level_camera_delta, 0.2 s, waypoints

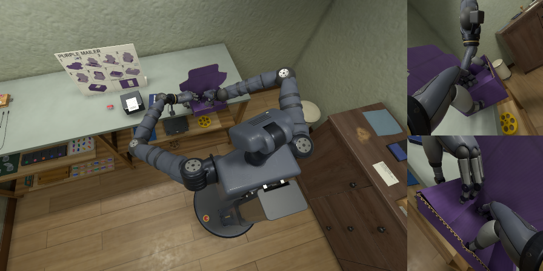R 51 994 724, -1 100 2, -59 -2 81, 93, tips 15 -7 124, 21 101 125, 4 101 125, -12 101 122, -28 101 104. L -43 961 690, 44 88 18, -82 47 -32, 46, tips 15 -16 124, 21 -77 126, 3 -77 126, -13 -77 122, -28 -79 109. Base. Camera 1810, 2 90 44, 100 -2 0

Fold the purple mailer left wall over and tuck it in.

R502514497497500499485t502503500m501489502r501502500l500500500 L501514502499500502498t500498500i500500500m501501500r500500500l500500500 B500500500
